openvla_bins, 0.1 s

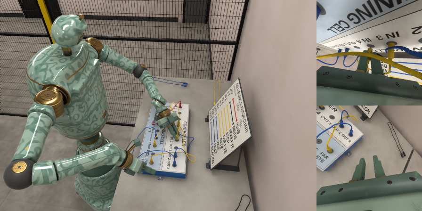R -32 279 946, 72 46 52, 56 5 -82, 22. L 99 166 1224, 46 89 -1, 80 -42 44, 12. Base. Camera 1024, -2 -74 -67

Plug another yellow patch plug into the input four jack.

128 128 128 128 128 128 50 128 130 130 129 128 128 0 128 128 128
